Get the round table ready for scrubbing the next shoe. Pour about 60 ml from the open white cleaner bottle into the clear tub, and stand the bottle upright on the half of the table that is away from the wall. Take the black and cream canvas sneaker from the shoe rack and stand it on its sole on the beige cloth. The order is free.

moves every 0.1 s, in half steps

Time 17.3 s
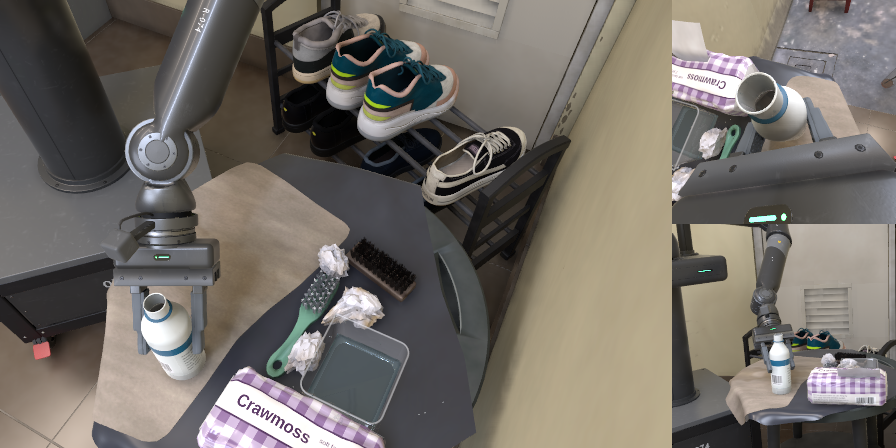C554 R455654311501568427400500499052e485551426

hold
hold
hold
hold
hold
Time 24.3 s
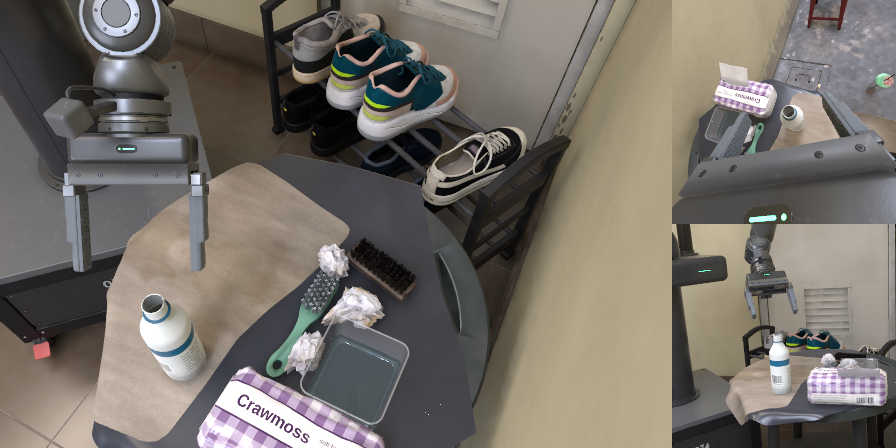C554 R455616317501568427400500499102e483514432

hold
hold
hold
hold
hold
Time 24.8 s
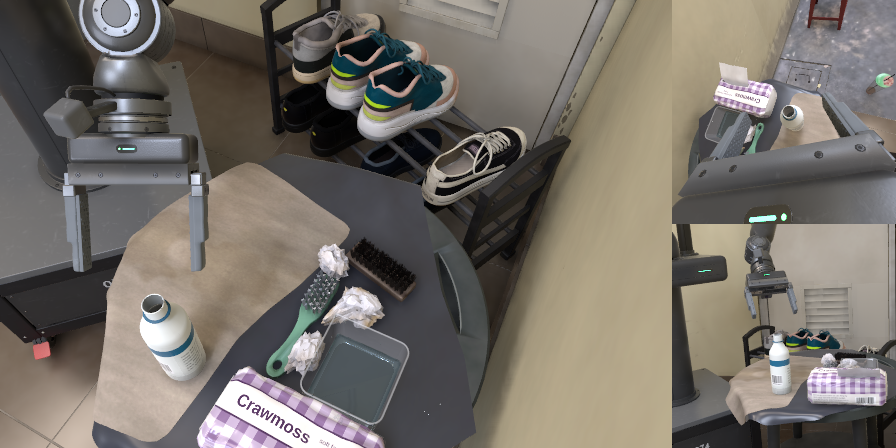C554 R455616317501568427400500499102e483514432

hold
hold
hold
hold
hold
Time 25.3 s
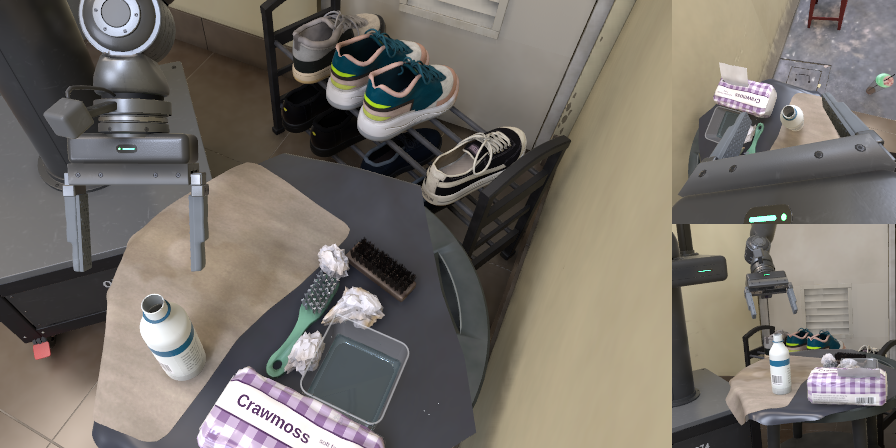C554 R455616317501568427400500499102e483514432

hold
hold
hold
hold
hold
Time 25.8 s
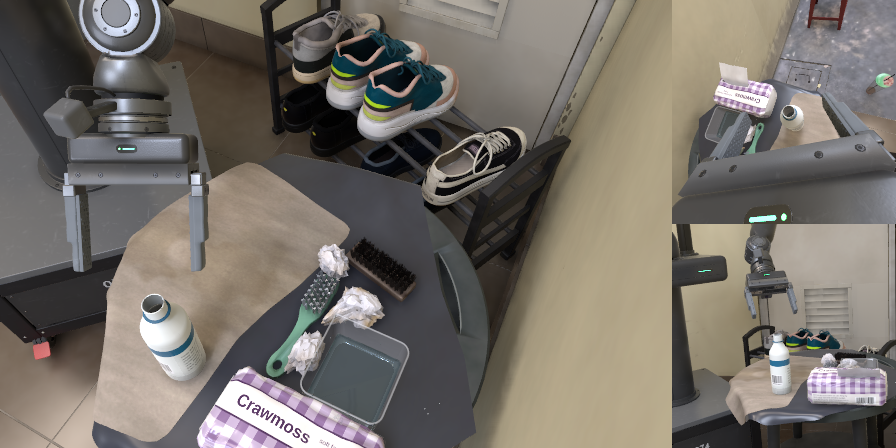C554 R455616317501568427400500499102e483514432

hold
hold
hold
hold
hold
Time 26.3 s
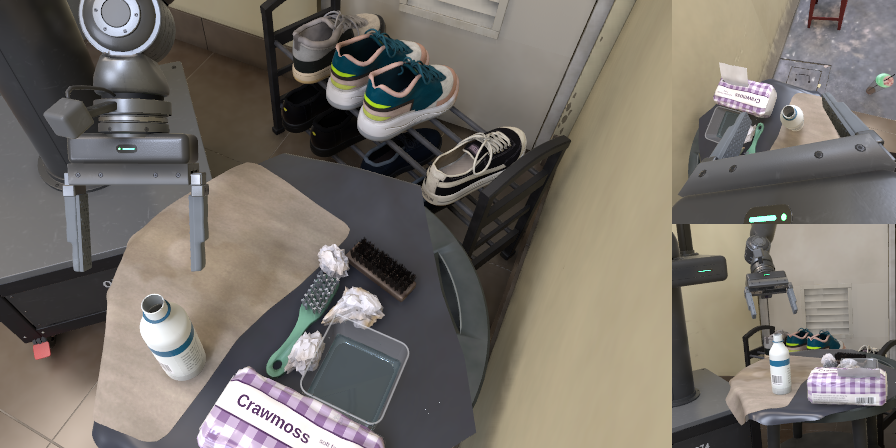C554 R455616317501568427400500499102e483514432

hold
R507500505500496500500
R516500512502492500500
R525502521502486500500
R536502532502480502500
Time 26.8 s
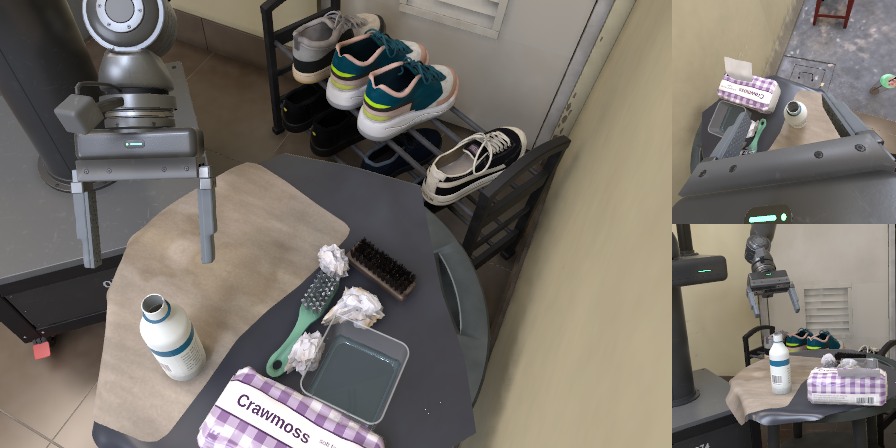C554 R457616318504569427400500495102e483514435

R550504542502474504500
R559504551502468504500
R563504555502464504500
R565506556502464504500
R568508558504464503500e491496539
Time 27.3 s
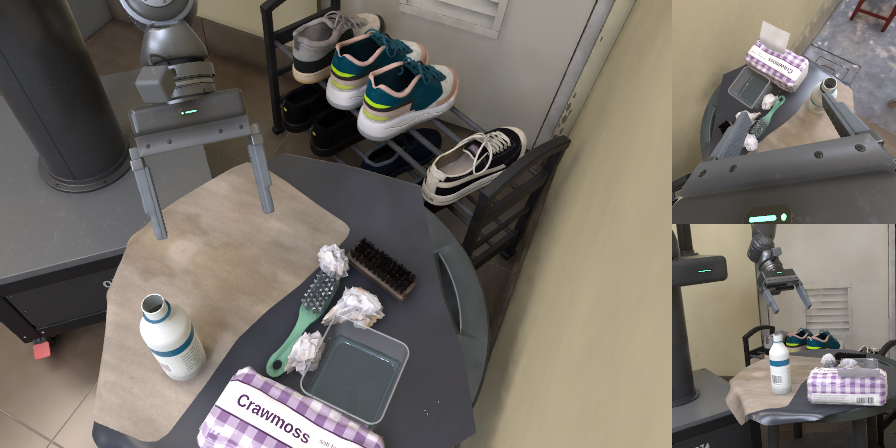C554 R473618333523571433407497464102e482515448

R568510560504464503500e493496537
R566512560502464504500e493504537
R566514560502464504500
R566516560502462504500
R566518560502462504500
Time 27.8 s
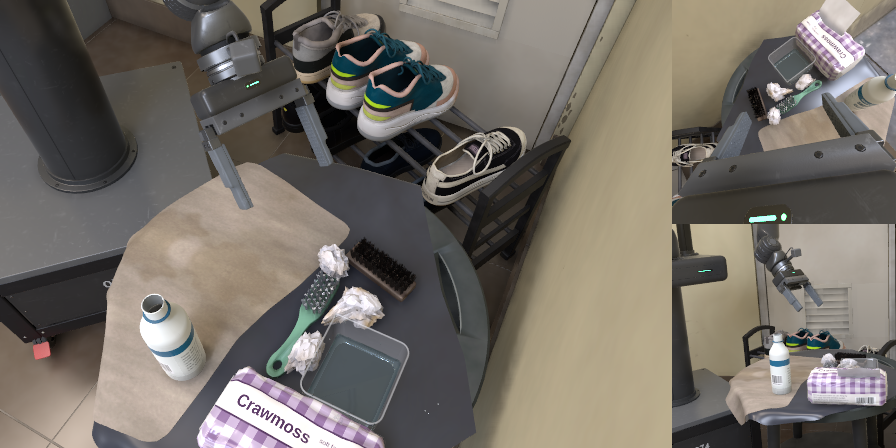C554 R490621348539573445422495438102e480516458

R564518559502464504500
R564520561502464504500
R564524561500464504500
R564526561500464504500
R564526561500464504500
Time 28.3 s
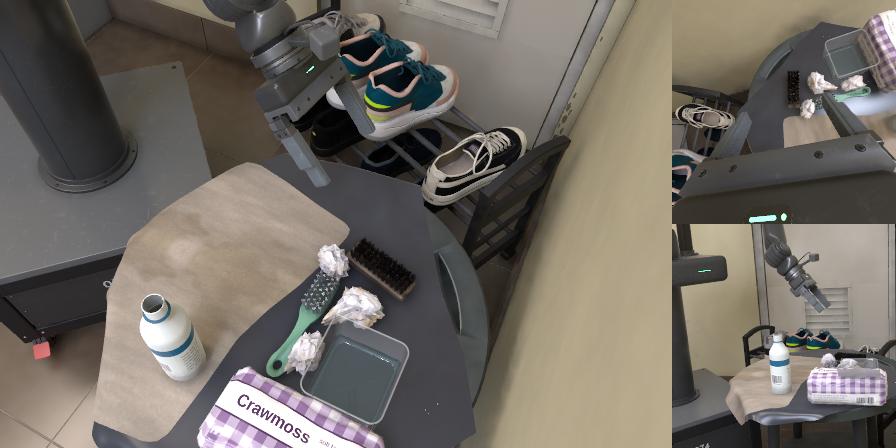C554 R509628366553576463451492413102e478520465

R564528561500462504500
R562532561500462504500
R562534561500464504500e498532514
R562536561500464504500
R560538561499464504500
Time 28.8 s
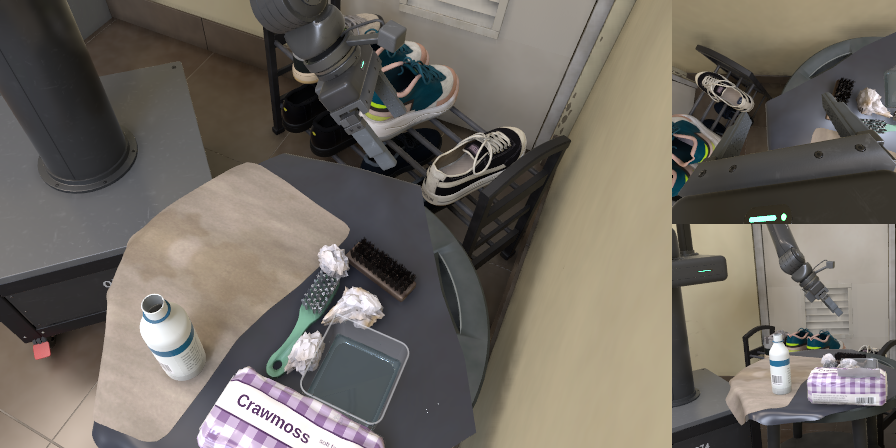C554 R524635381559578481480491402102e477527469

R560538561499464504500
R562540561499464504500
R560544559499464504500
R560546561499464504500e502546498
R560548561498462502500
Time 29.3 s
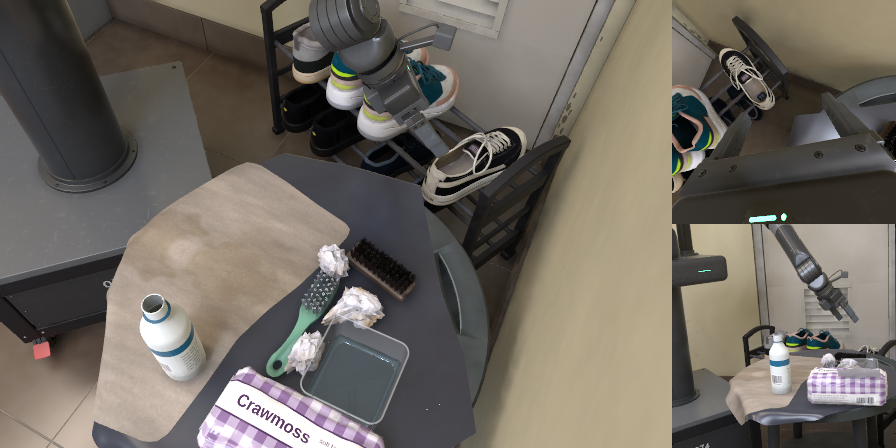C554 R542648399559581501517489402102e478537470

R560550561498462502500
R556552558498466502500
R553550556498468502500
R546542547498472502500
R537534538498476502500
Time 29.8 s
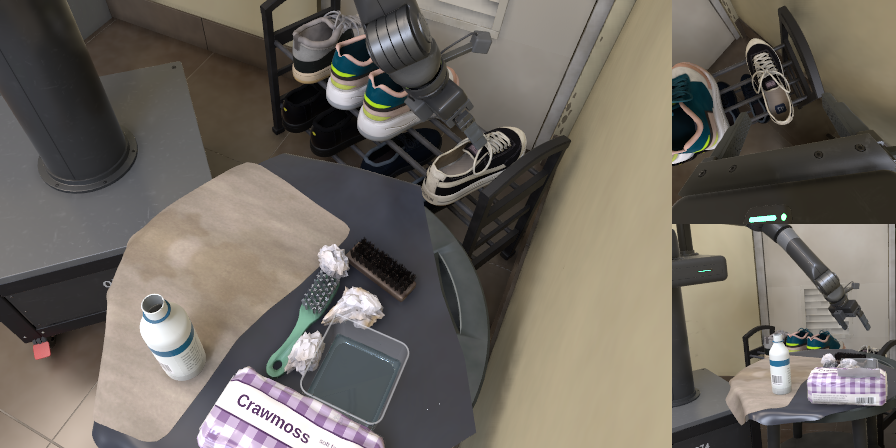C554 R557662415553583518547488413102e478549466

R525522525498484502500
R516514514500490500500
R507504507
hold
R500500502500500500500
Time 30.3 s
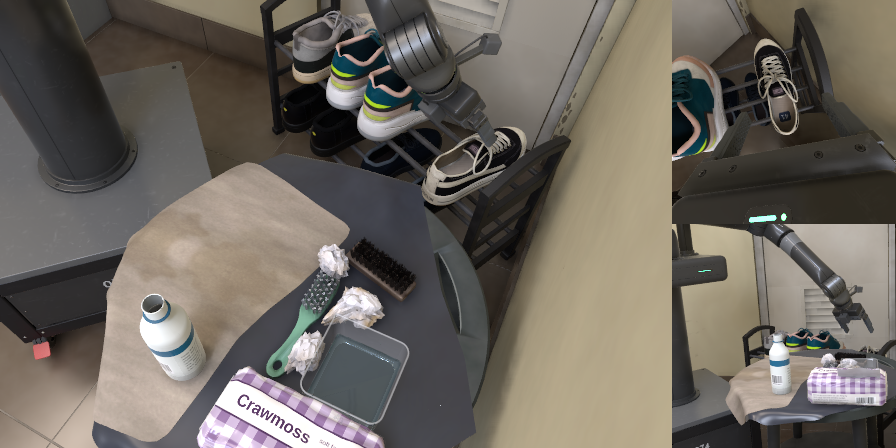C554 R560665419551583522555488417102e479553464

R500500500
hold
hold
hold
hold
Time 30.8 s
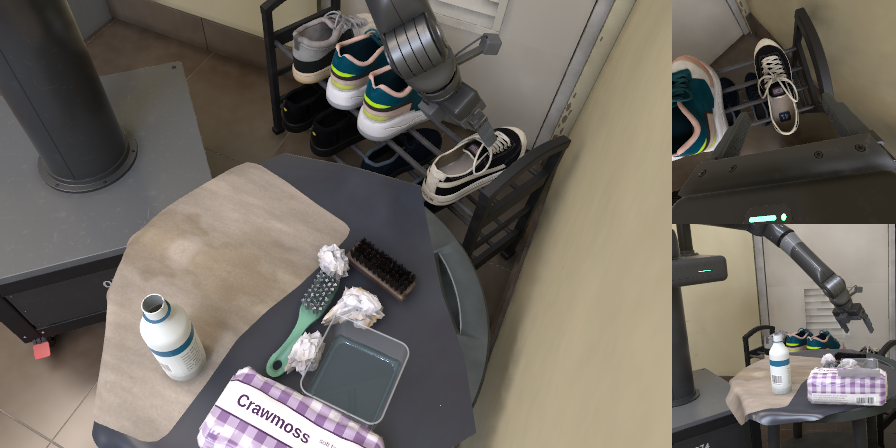C554 R560665419551583522555488417102e479553464

hold
hold
hold
hold
hold
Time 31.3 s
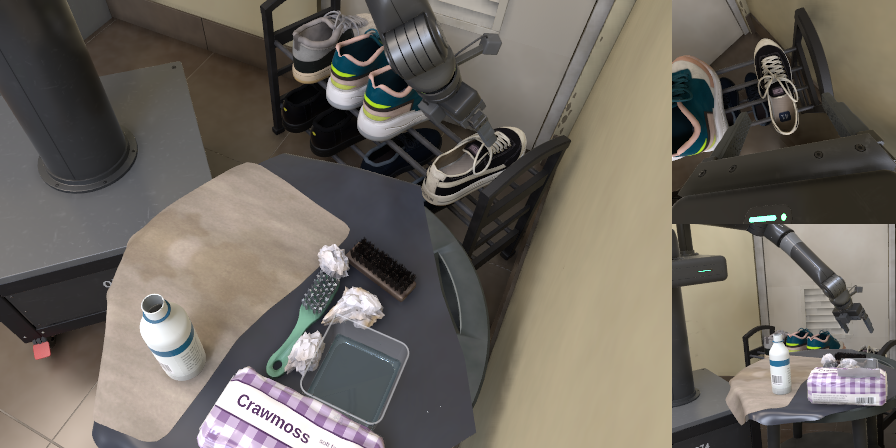C554 R560665419551583522555488417102e479553464

hold
hold
hold
hold
hold
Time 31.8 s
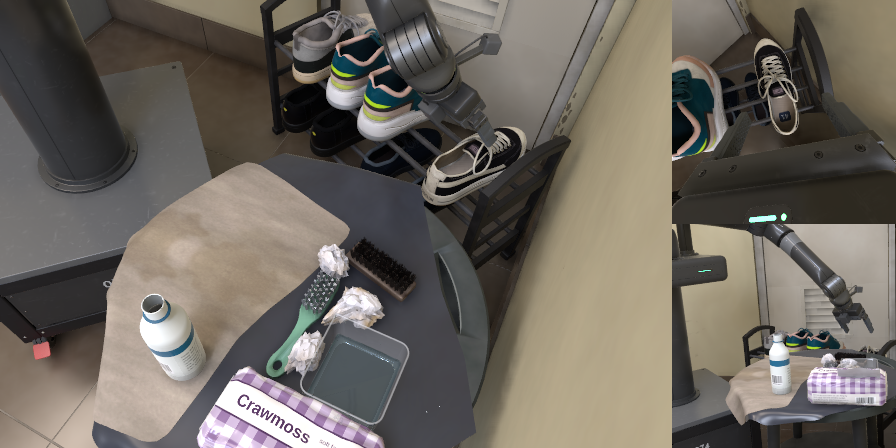C554 R560665419551583522555488417102e479553464

hold
hold
hold
hold
hold
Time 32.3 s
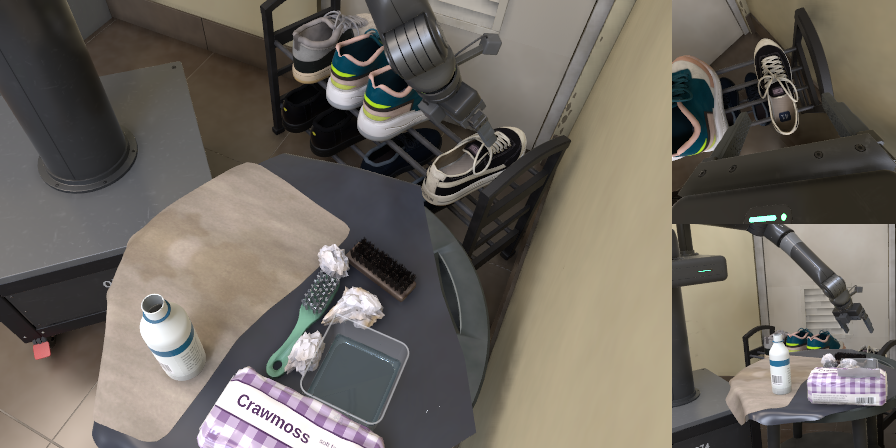C554 R560665419551583522555488417102e479553464

hold
hold
hold
hold
hold
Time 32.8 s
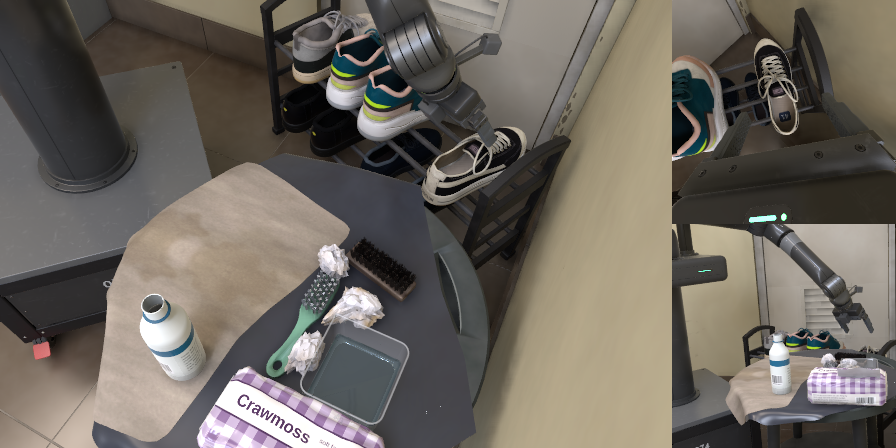C554 R560665419551583522555488417102e479553464

hold
hold
hold
hold
hold
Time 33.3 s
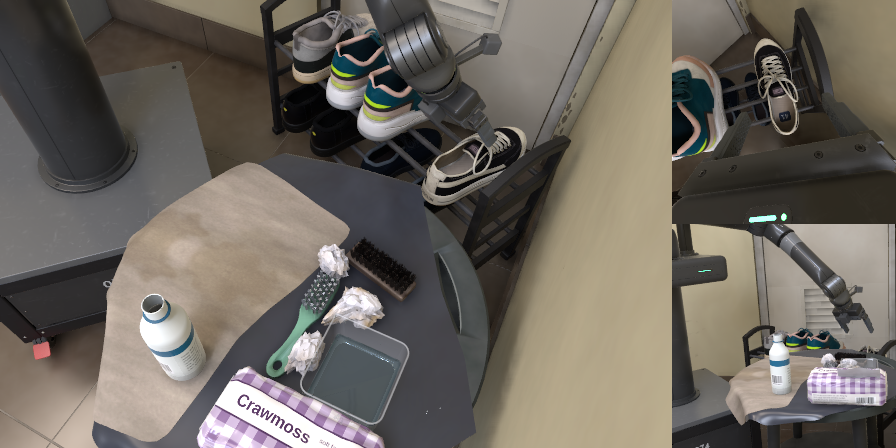C554 R560665419551583522555488417102e479553464

hold
hold
hold
hold
hold
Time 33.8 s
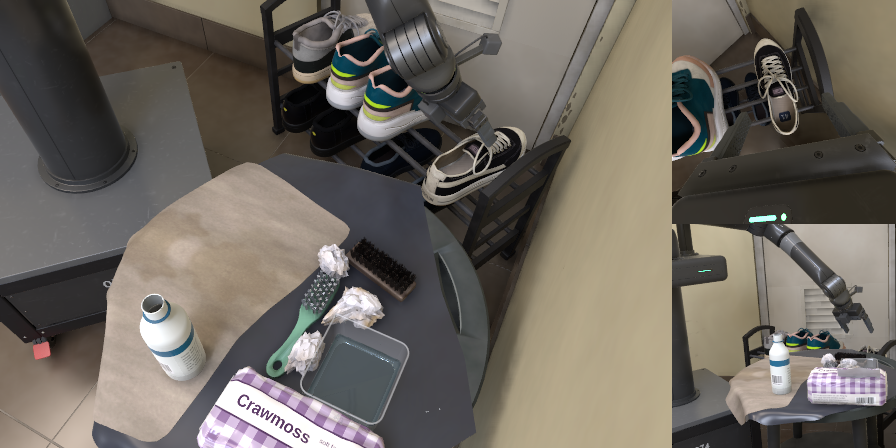C554 R560665419551583522555488417102e479553464

hold
hold
hold
hold
hold
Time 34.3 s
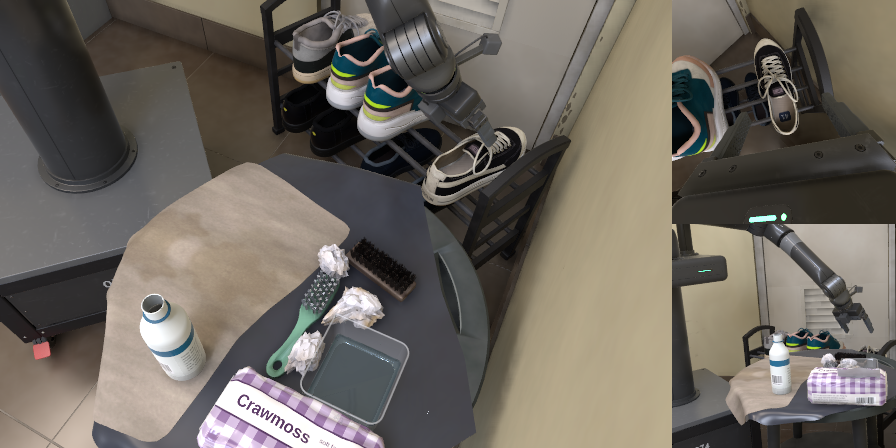C554 R560665419551583522555488417102e479553464

hold
hold
hold
hold
hold
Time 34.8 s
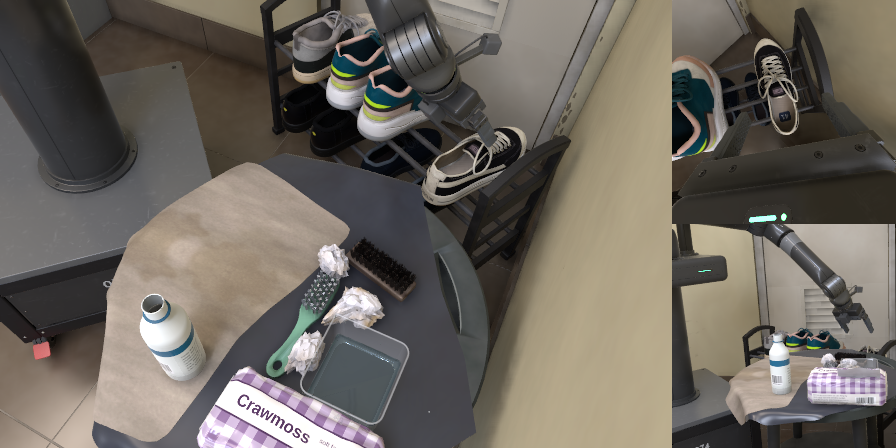C554 R560665419551583522555488417102e479553464

hold
hold
hold
hold
hold
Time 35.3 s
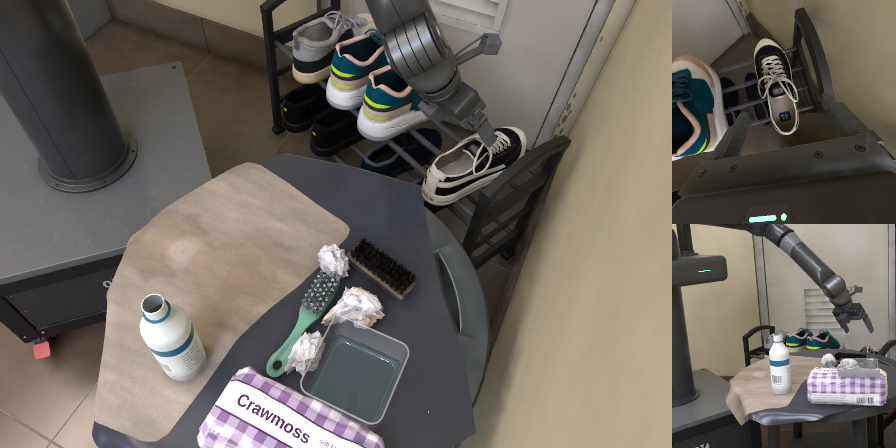C554 R560665419551583522555488417102e479553464

hold
R504508503
R511518509e496522499
R518534516500498500500
R525550523
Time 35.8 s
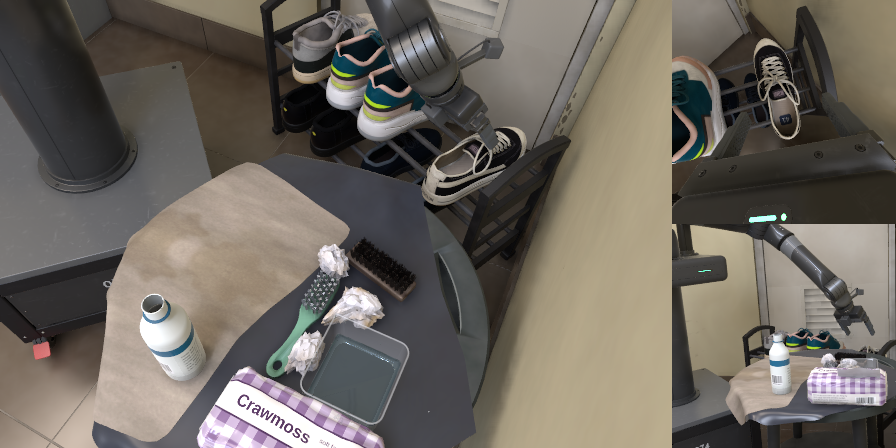C554 R563669421551583522556488418102e478557463

R532562526500498500500
R536568530500496500500
R532570526
R527566521500498498500
R522560513
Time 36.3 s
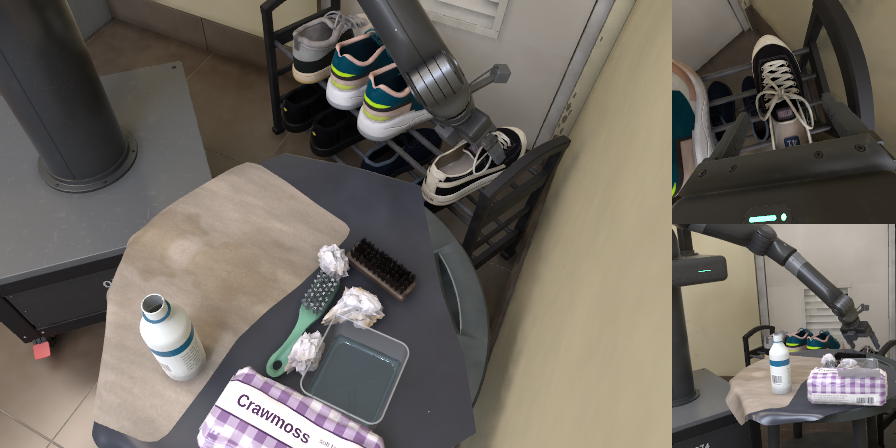C554 R570685427550583523557488419102e476573453

R517556508
R511548507
R508540503
R506526501
R502516502
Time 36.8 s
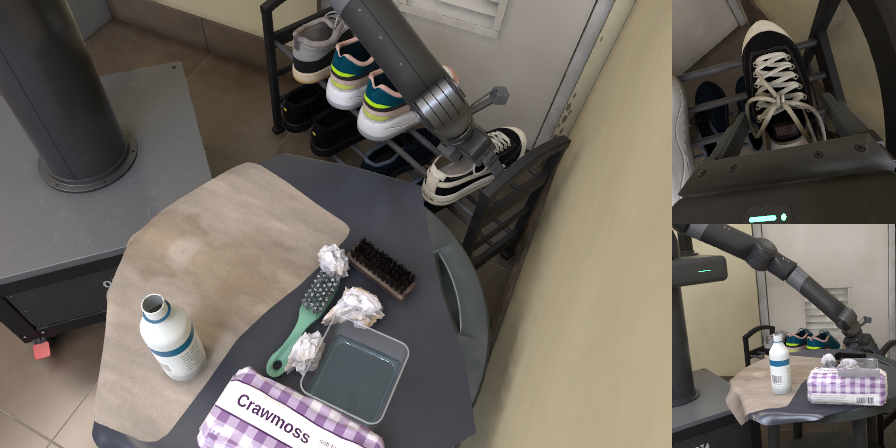C554 R574699429550583523558488419102e473585442

R502508502
hold
hold
R500498500500500500460
R500498500500500500460
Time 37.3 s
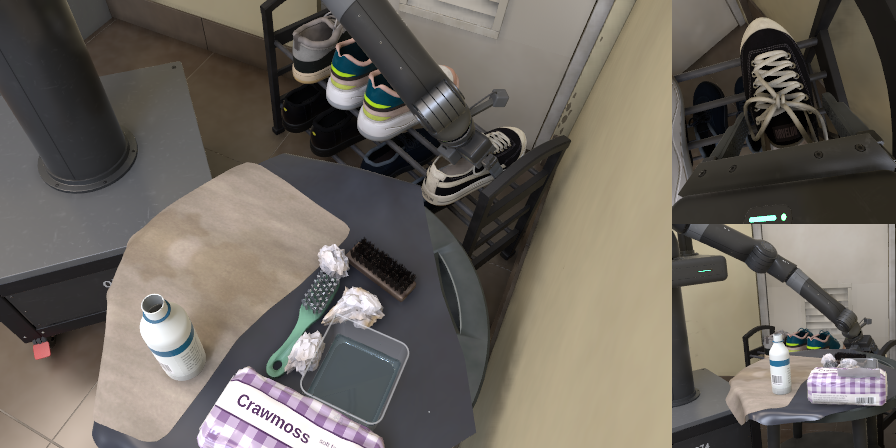C554 R574700429550583523558488419102e473586441

R500498500500500500460
hold
hold
R500500500500500500460
R500500500500500500460
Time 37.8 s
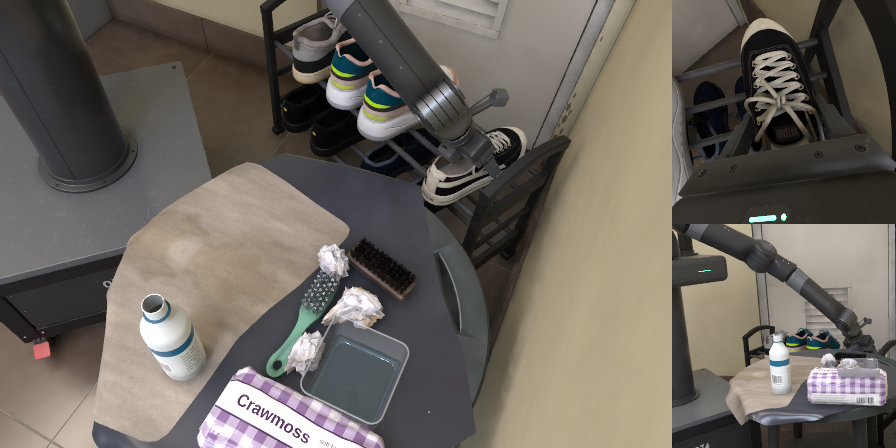C554 R574700429550583523558488419080e473586441

R500500500500500500490
R500500500500500500490
R500500500500500500490
hold
hold
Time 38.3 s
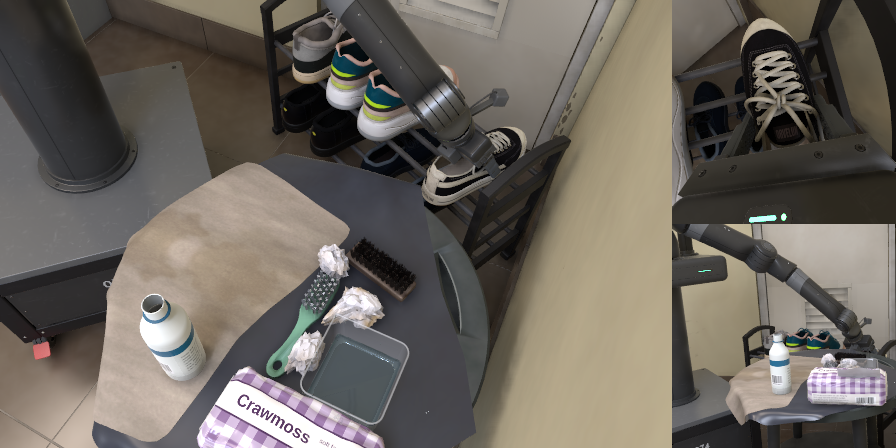C554 R574700429550583523558488419080e473586441

hold
hold
hold
hold
hold
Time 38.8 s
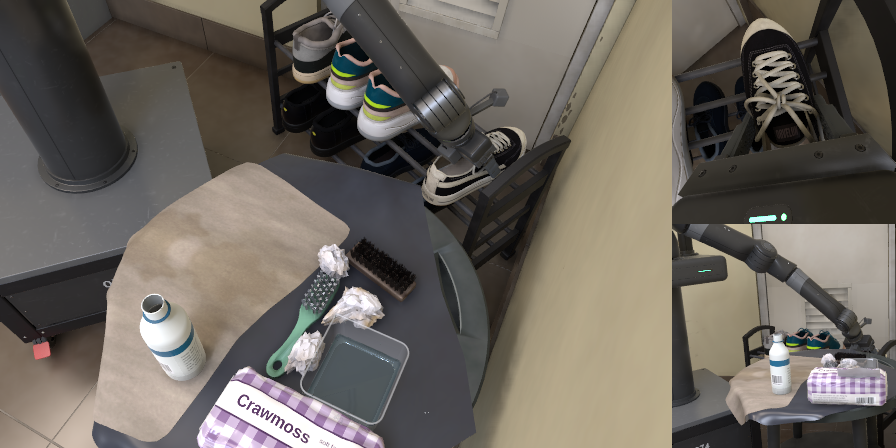C554 R574700429550583523558488419080e473586441

hold
R500492498
R500482498
R502462502
R500448500
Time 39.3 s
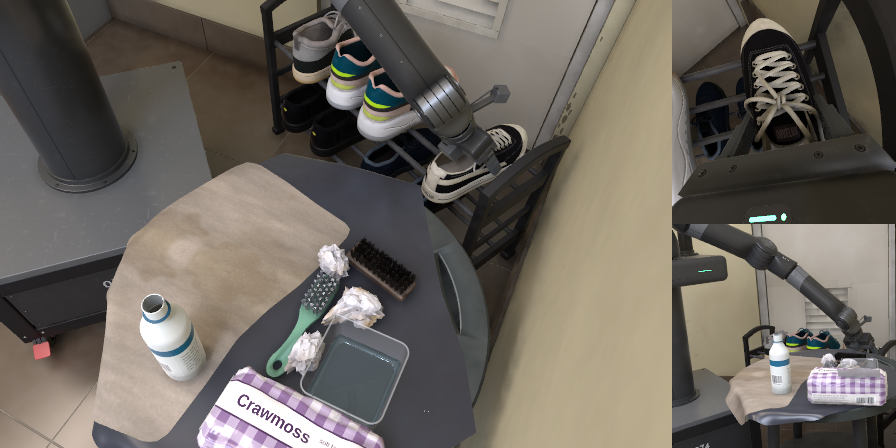C554 R574698429550583523558488419080e474582444

R498426498
R494414497e515430559
R491404495
R489400491
R489396491
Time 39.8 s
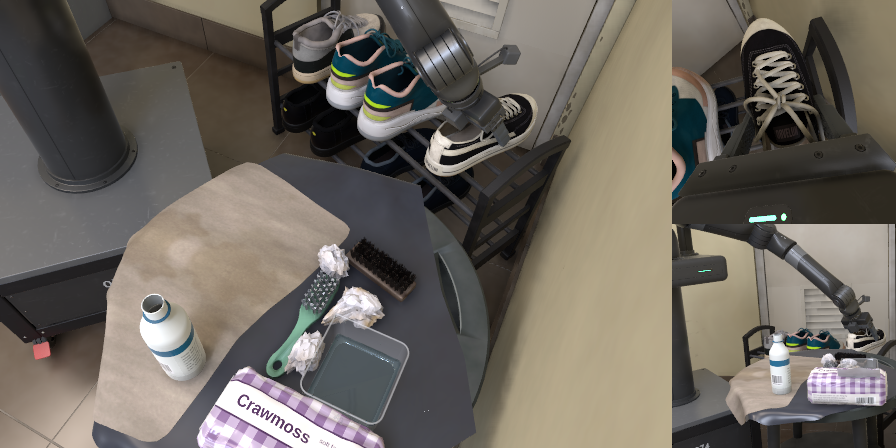C554 R573677428551583523558488419080e478563459

R489398489
R489406491
R491420493e499444526
R493442495
R496462497
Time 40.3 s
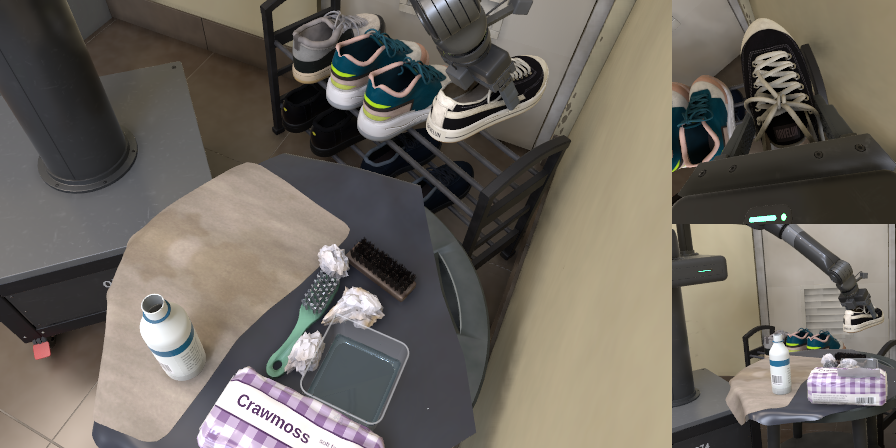C554 R570654426550583523558488419080e478546467

R498482498
hold
hold
R500496500
hold
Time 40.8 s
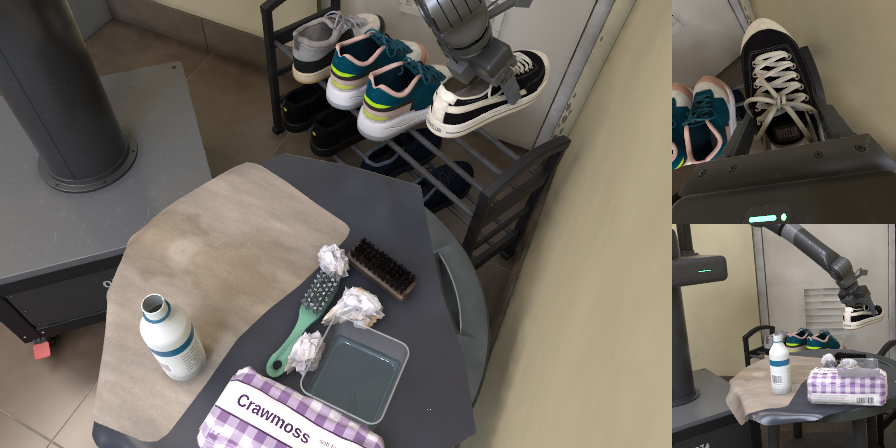C554 R569650426550583523558488419080e478545467

hold
hold
R500496500
hold
hold
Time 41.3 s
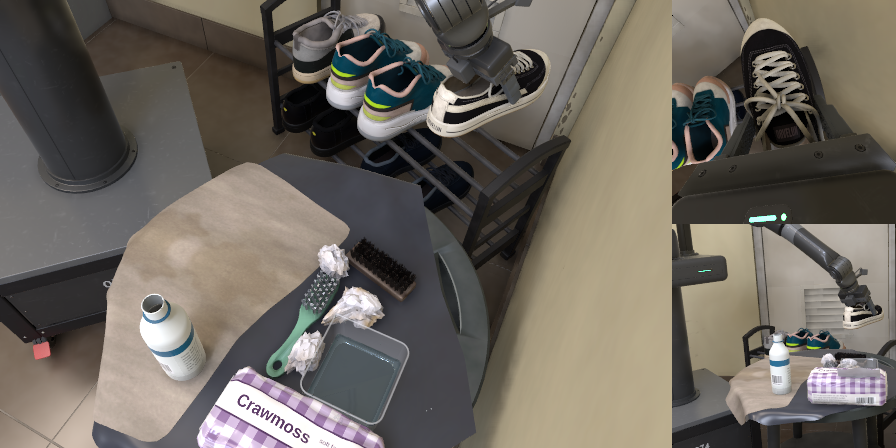C554 R569650426550583523558488419080e478544467

hold
hold
hold
hold
hold
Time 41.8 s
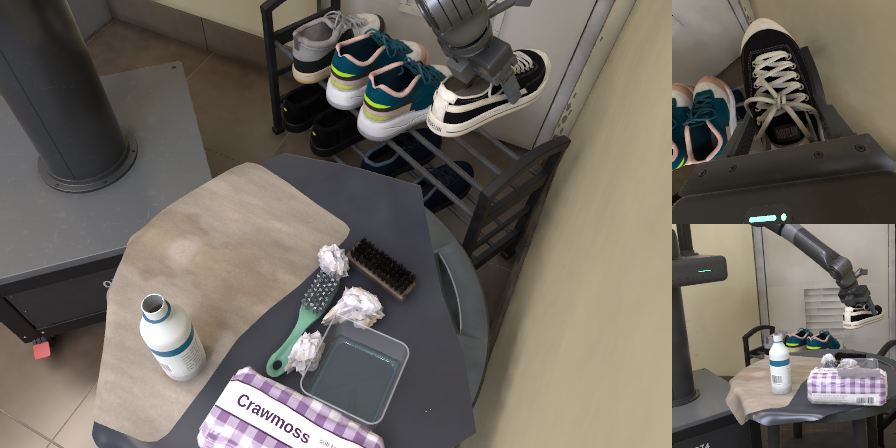C554 R569650426550583523558488419080e478544467

hold
hold
hold
hold
hold
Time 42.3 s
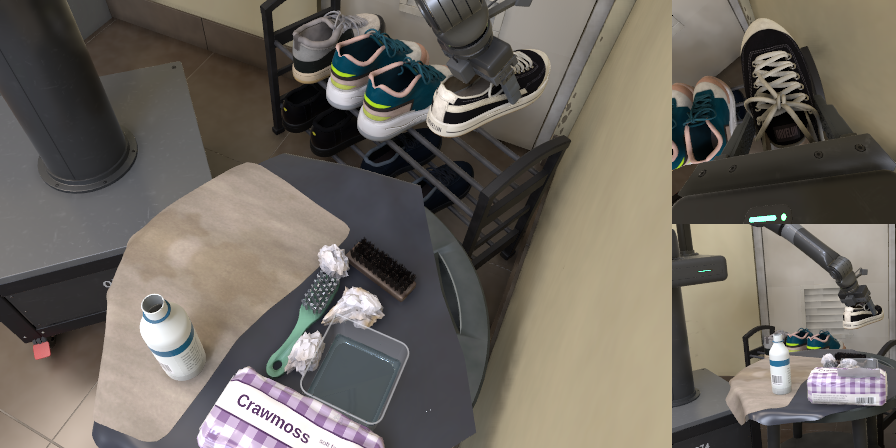C554 R569650426550583523558488419080e478544467

hold
hold
hold
hold
hold
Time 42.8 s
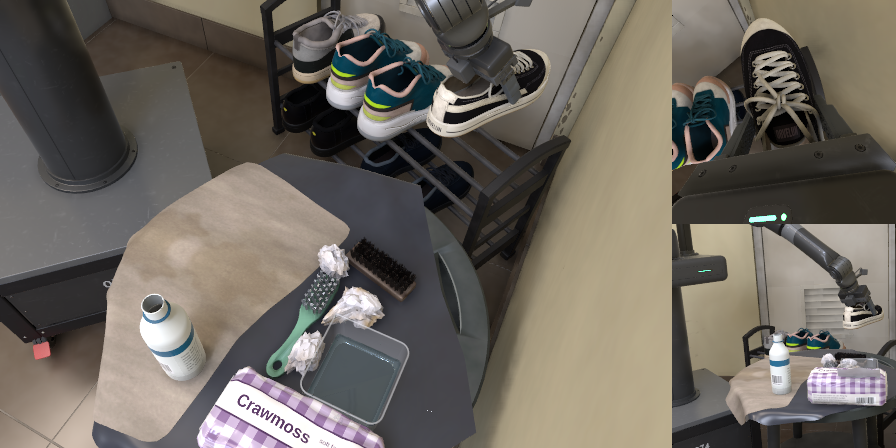C554 R569650426550583523558488419080e478544467

hold
hold
hold
hold
hold
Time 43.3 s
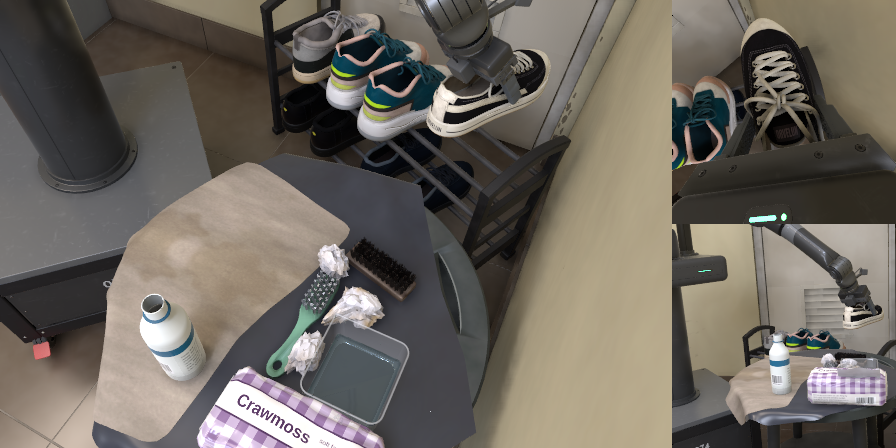C554 R569650426550583523558488419080e478544467

hold
hold
hold
hold
hold
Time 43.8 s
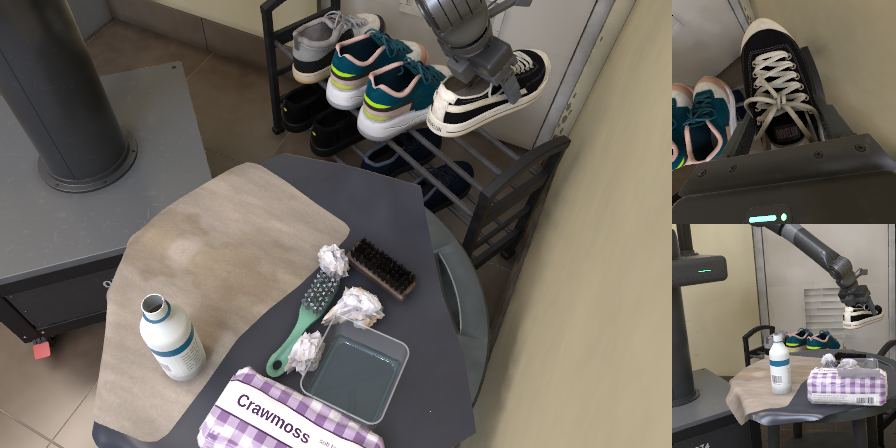C554 R569650426550583523558488419080e478544467

hold
hold
hold
hold
hold
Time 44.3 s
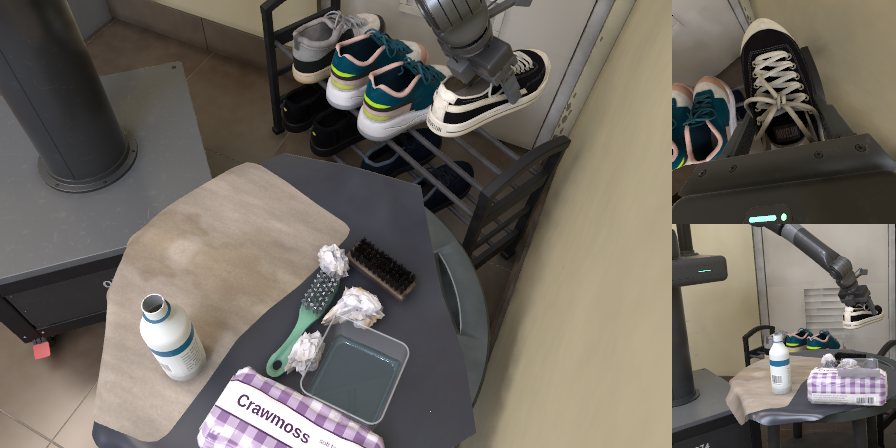C554 R569650426550583523558488419080e478544467

hold
hold
hold
hold
hold
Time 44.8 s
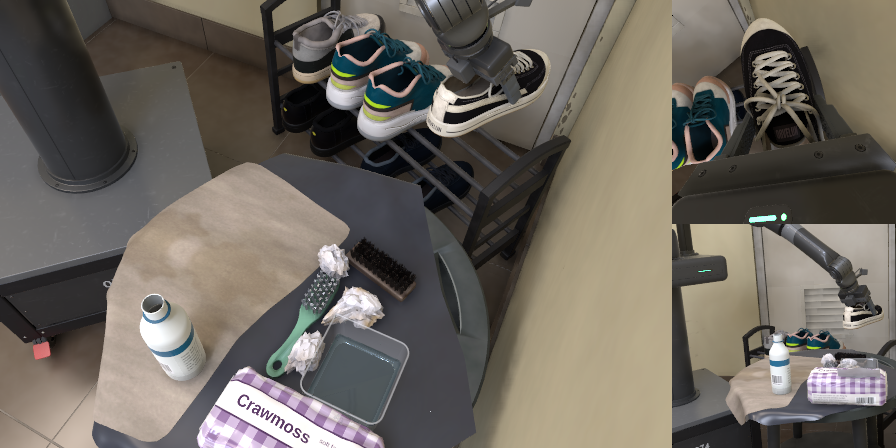C554 R569650426550583523558488419080e478544467

hold
hold
hold
hold
hold
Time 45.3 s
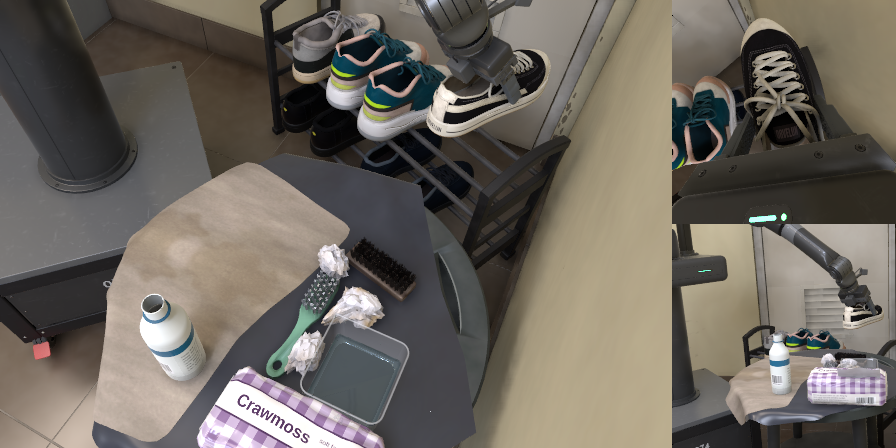C554 R569650426550583523558488419080e478544467

hold
hold
hold
hold
hold
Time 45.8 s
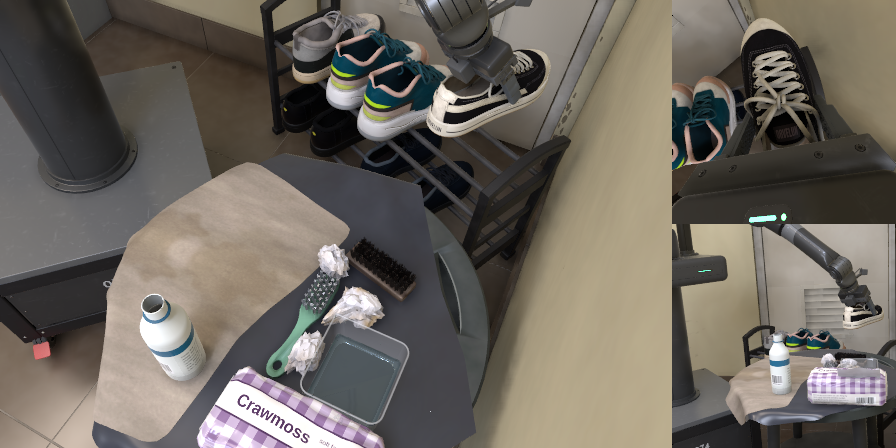C554 R569650426550583523558488419080e478544467

hold
hold
hold
hold
hold
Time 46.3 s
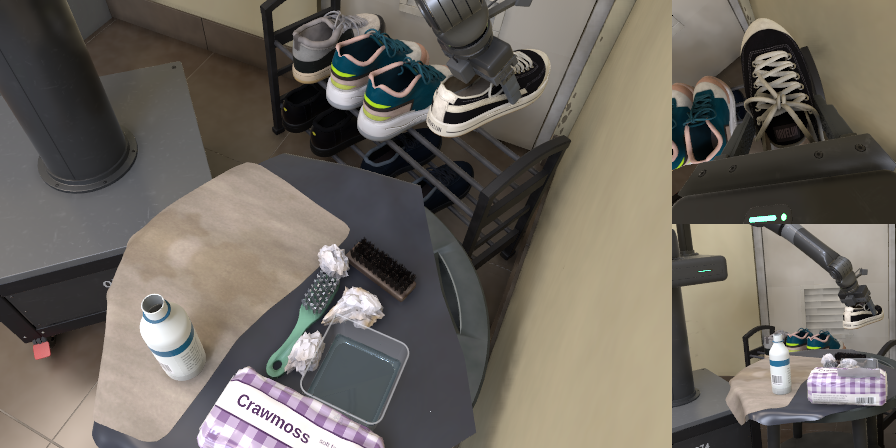C554 R569650426550583523558488419080e478544467

hold
hold
R496496497500504500500
R487494492500508500500
R476492485500514500500
